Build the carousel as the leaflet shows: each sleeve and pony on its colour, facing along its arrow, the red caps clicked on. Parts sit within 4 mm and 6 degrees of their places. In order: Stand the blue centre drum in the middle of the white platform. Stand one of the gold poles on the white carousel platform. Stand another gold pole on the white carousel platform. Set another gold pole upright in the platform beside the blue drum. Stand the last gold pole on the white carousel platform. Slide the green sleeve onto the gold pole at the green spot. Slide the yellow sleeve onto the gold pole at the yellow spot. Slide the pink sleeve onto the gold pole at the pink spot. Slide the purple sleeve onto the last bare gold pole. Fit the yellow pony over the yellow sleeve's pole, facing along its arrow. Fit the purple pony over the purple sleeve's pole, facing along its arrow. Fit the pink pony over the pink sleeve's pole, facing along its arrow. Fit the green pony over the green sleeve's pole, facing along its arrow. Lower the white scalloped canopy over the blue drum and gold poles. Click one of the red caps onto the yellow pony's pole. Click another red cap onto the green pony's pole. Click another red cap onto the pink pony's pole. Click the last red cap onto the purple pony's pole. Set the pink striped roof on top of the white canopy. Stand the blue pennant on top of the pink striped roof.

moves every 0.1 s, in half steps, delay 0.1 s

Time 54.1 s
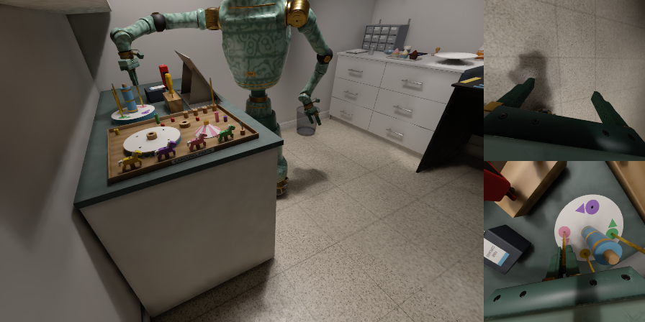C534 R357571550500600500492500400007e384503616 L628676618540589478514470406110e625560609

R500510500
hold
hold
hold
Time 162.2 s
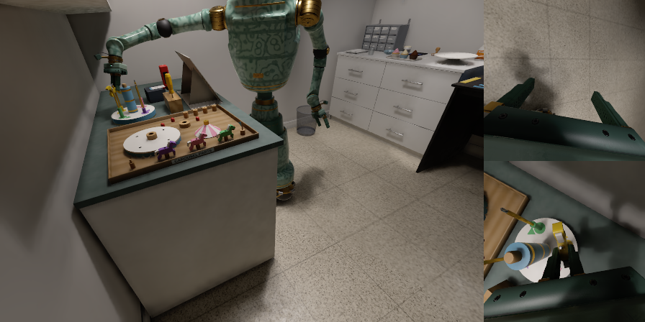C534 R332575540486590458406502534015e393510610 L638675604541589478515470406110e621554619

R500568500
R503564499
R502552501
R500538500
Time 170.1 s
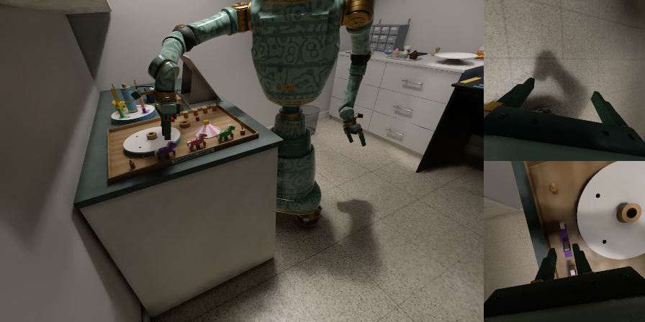C534 R430586419481598490454500589031e443517496 L668675539541589478515470406110e651554554

hold
hold
R503520503500500500508
R506540507
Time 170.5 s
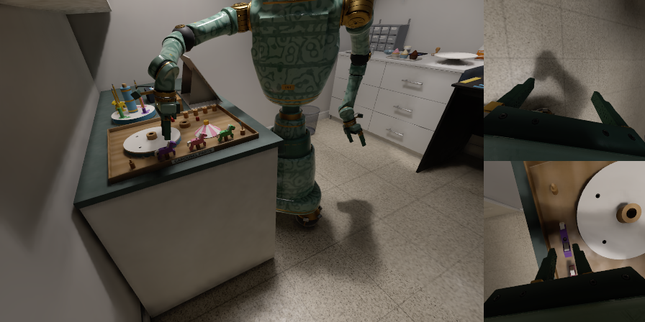C534 R430586419481598490454500589031e443517496 L667675539541589478514470406110e651554554

R504552506
R501544503
R502528501
hold
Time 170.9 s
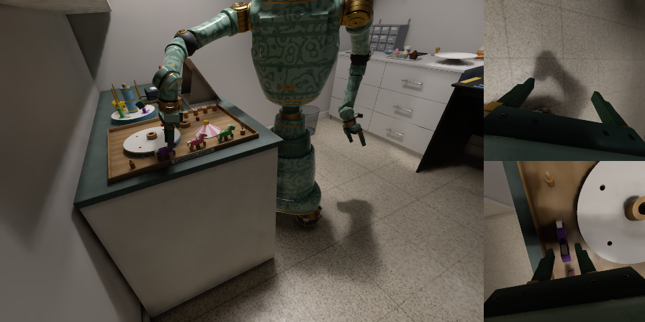C534 R431595420481598491454500589039e444522495 L667675539541589478514470406110e651554554

hold
hold
R499498502500500500494
hold
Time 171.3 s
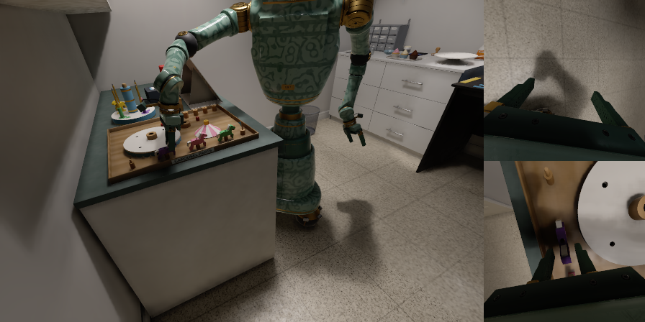C534 R431596420481598490454500589038e444522495 L667675539541589478514470406110e651554554

R500500500500500500494
R500500500
R500500500500500500494
hold
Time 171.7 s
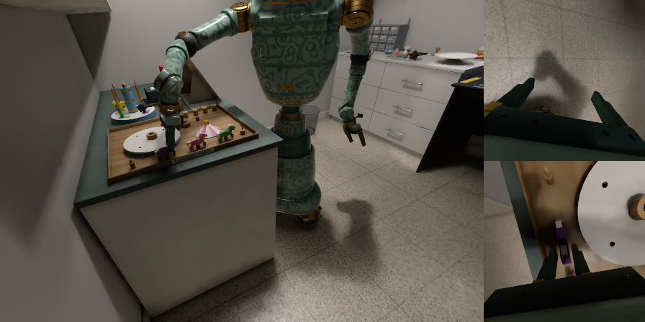C534 R431596420481598490454500589021e444522495 L667675539541589478514470406110e651554554

R500498500500500500494
hold
R500498500500500500494
hold
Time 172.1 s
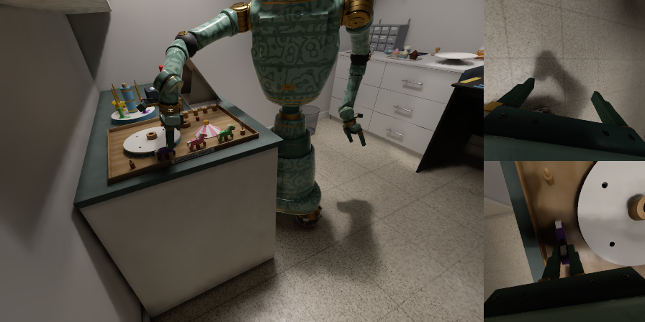C534 R431596420481598490454500589016e444522495 L667675539541589478514470406110e651554554

R500488500500500500494
R502470501
R497450507500496500500
R488434519500492500500
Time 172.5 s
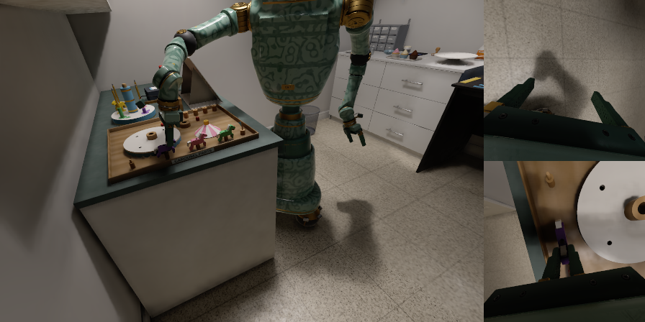C534 R431592420481598490454500589015e444521496 L667675539541589478514470406110e651554554

R472428538501484498500
R455432562501474498500
R444442579501464498500
R439448587501458498500
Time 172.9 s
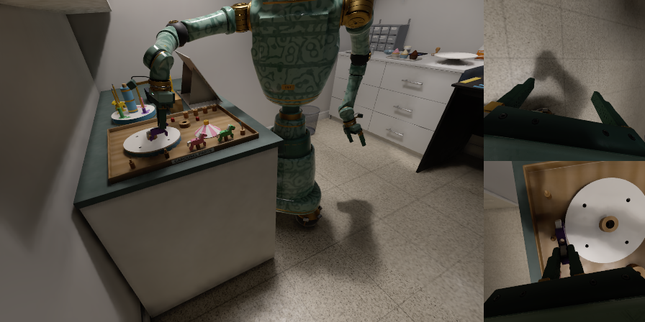C534 R422577432483598487438500579015e431511511 L667675539541589478514470406110e651554554

R438452589501454498500
R437454591501450498500
R437456591500450500500
R437456591500450500500
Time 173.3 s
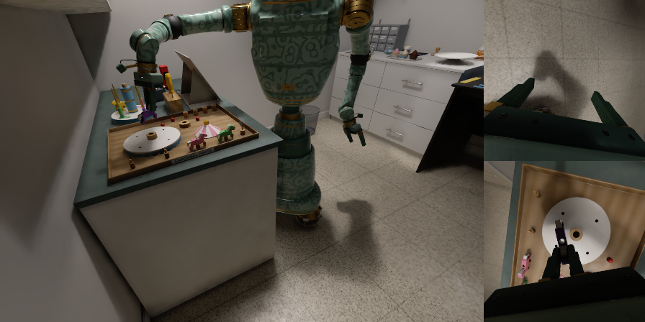C534 R409567450489598481415500553015e424506532 L667675539541589478514470406110e651554554

R436456593501450498500
R437456591501452498500
R440458588500458500500
R441458586500466500500
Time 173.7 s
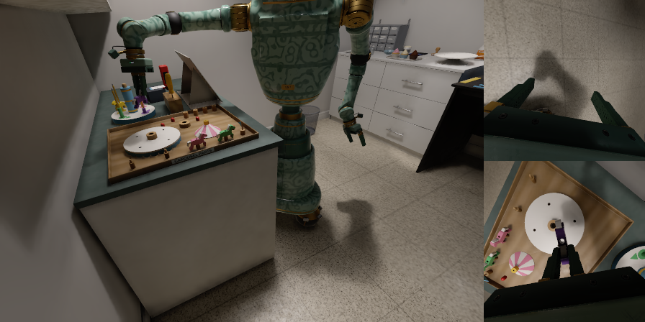C534 R398560466495598479403500525015e423504546 L667675539541589478514470406110e651554554

R447462576500474500500
R461472558503482499500
R477484534
R490494513
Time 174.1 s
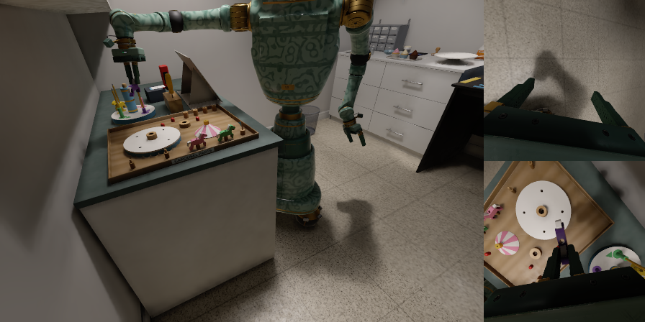C534 R388553481499598479400501508015e423503556 L667675539541589478514470406110e651554554

R497498503500500500500
hold
hold
B501500495
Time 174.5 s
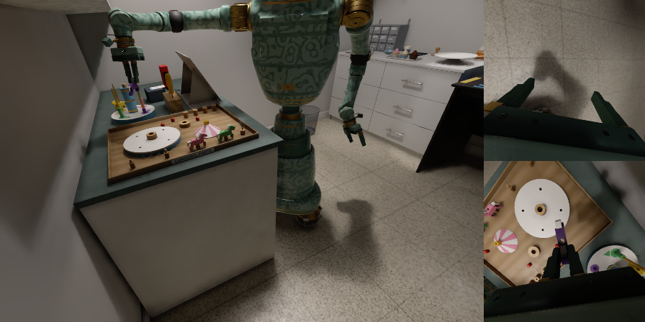C534 R387552481499598479400501508015e423503557 L667675539541589478514470406110e651554554

B502499482
B503498464
B505496449
B506495440
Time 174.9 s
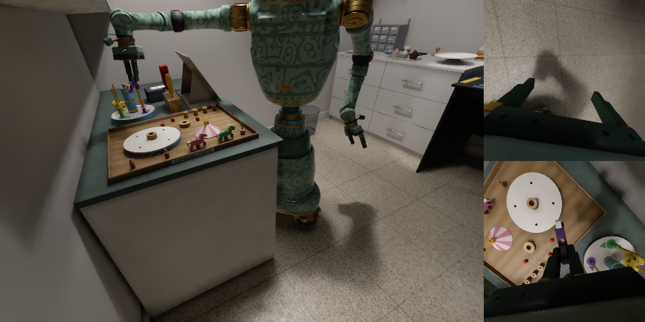C534 R383552493497598479401501515015e424503563 L666675531539589475508470405110e651554549

B506495437
B505496443
B504497456
B502498474
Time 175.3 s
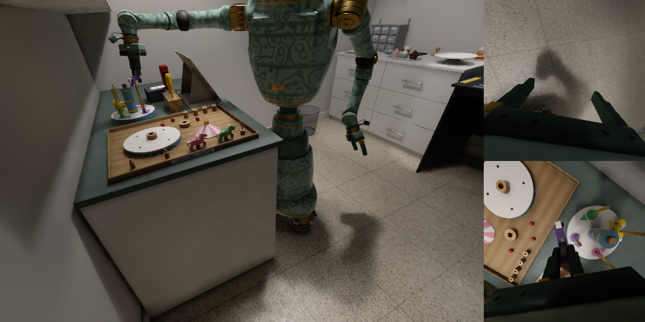C534 R374552523494598479405501532015e427503585 L660675512534589469492470405110e649554532

hold
hold
hold
R490500501
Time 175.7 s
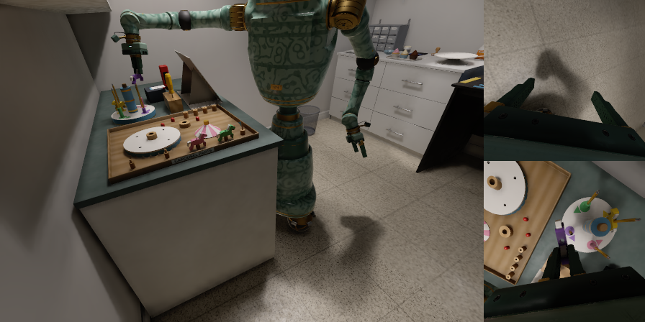C534 R374552528493598480406501534015e429503591 L659675509533589468489470405110e647554528

R481504504
R477508503500498498500
R481512504
R488518503502500498500
